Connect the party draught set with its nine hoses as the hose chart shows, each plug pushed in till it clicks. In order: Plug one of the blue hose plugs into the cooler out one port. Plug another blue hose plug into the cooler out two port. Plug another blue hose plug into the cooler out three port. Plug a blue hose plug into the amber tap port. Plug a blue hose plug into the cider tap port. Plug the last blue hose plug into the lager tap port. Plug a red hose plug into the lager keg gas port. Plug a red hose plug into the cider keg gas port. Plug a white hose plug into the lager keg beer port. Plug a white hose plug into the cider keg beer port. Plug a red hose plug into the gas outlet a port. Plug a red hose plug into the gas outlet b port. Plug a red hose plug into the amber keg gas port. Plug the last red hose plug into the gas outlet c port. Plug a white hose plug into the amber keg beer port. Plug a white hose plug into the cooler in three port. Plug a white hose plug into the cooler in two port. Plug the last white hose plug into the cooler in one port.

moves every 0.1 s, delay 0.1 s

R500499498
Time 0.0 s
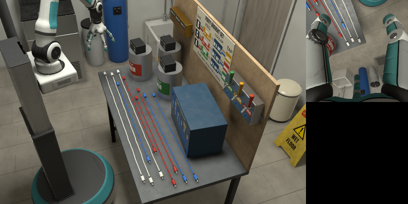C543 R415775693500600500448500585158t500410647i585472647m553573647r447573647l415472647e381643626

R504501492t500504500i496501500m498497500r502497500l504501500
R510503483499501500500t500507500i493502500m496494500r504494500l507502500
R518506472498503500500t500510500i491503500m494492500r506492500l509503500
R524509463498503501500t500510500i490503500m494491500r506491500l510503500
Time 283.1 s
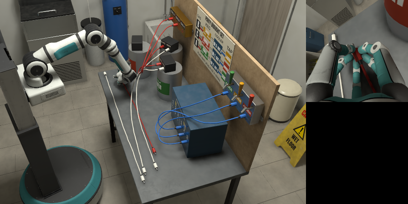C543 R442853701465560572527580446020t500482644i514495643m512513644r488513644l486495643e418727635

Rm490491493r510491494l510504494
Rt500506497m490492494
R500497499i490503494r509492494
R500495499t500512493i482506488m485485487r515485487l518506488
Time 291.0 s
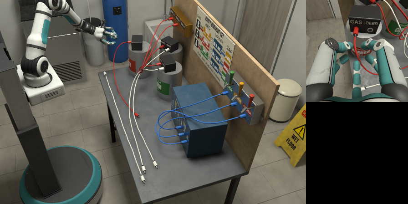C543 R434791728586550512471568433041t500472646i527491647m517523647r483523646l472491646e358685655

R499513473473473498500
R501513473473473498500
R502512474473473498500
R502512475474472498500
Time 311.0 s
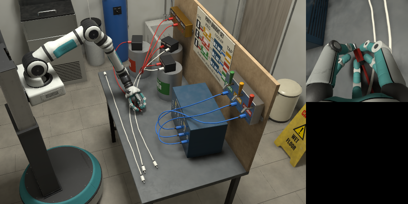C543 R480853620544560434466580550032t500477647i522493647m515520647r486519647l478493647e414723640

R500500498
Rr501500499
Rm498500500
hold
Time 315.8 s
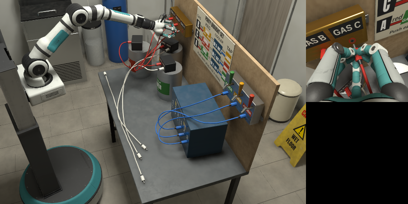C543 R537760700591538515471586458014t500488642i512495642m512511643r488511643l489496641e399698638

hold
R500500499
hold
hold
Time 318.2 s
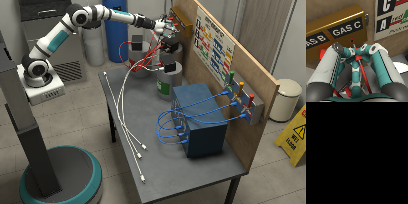C543 R537760700590541513468585457014t500488642i512496642m512511644r488511643l489496641e400699639

R504498502497502507500t500520485m477473470r524474472l528510475
R504498502497502507500
R503497502497502506500
R503499501
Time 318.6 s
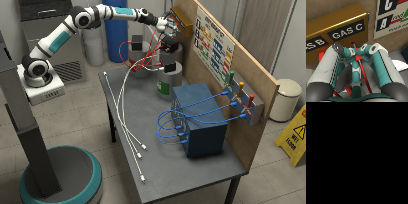C543 R539759701586550509459579455013t500489642i512496642m512511644r488511643l489496641e402703641

R504499501500500501500
R506499500
R507498500
R509499501
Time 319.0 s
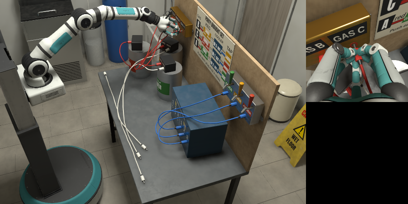C543 R542759702585552508457578454013t500489642i512496642m512511644r488511643l489496641e404707642

R511499502
R514500502
R514500502
R512501501i469509474m477472471
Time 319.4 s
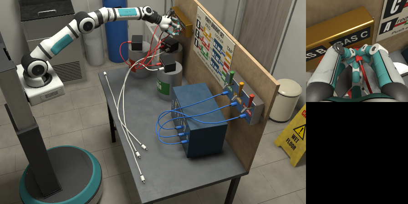C543 R545759703585552508457578454013t500490641i512497642m512512644r488511643l489497641e407713643

hold
R504501498l529507476
R500500497
R498500497
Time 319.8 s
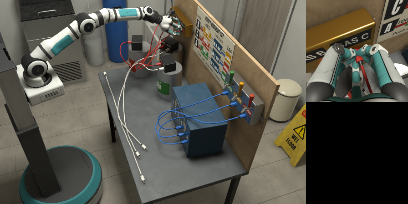C543 R545759703585552508457578454013t500490641i512498642m512512644r488511643l489498641e407714644

R496500496
hold
hold
R498499497t500515489i475508481m481479480r519480480l523507482
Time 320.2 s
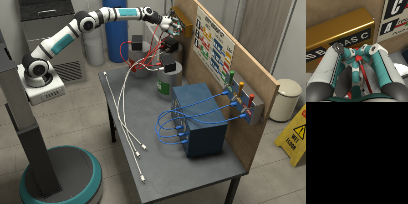C543 R545759703586551508458578454013t500489641i512497642m512511644r488510643l489497641e406711643

R499499497t500505497i491503495m493492495r507492495l509503495
R498499497t500499500i500500501m500500501r500500501l500500501
R495499496i501500500m500501500r500501500l499500500
R492499495t500500499m500500499
R488499495t500500499i500500499m500500499r501500499l500500499
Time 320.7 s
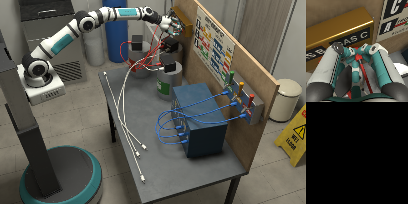C543 R544759703585551508457578454017t500487642i514496644m514513646r486512645l487496643e406711643

R484498494t500498500i502500499m501502499r500502499l498500499
R481495494t500490502i509497501m503507500r497507500l491497501
R477489495t500487503i511496502m503508501r497509501l488496503
R471484495501501501500t500488504i510496503m502508502r497509502l489496504
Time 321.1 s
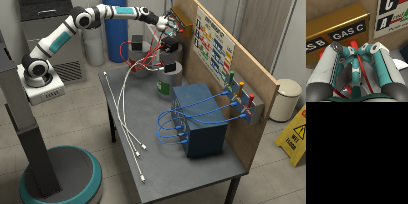C543 R538759701585551508457578454021t500485642i516496643m515515644r486514644l485496642e401703641

R461483493509505504500t500493503i507497503
R452486489518511507500t500496502l496498502
R449491487525516510500m501502501r500502501
R450496486528519512500
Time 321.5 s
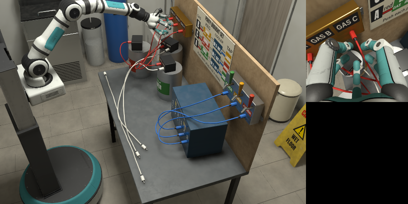C543 R522752699584554509451581469039t500473646i526491646m517522646r483522646l474492646e390688636

R453499486529521512500t500499500i501500500
R455500486529522512500
R456501487529523512500
R458503487528523511500
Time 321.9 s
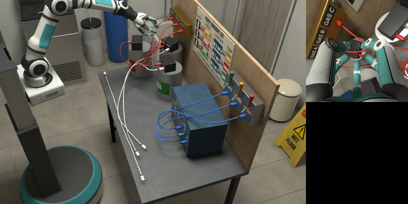C543 R501752693577563510436574521042t500471646i527491647m517523647r483523647l473491646e377677628

R459505489527524512500
R460508491527524512500
R462511494526525512500
R463513496525526513500
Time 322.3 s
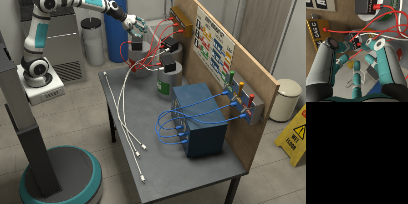C543 R482754689570570512443545569042t500471646i528491647m517523647r483523647l473491646e366670622

R464516499525526514500
R466519501524526514500
R468521502522527514500
R470522504521528514500
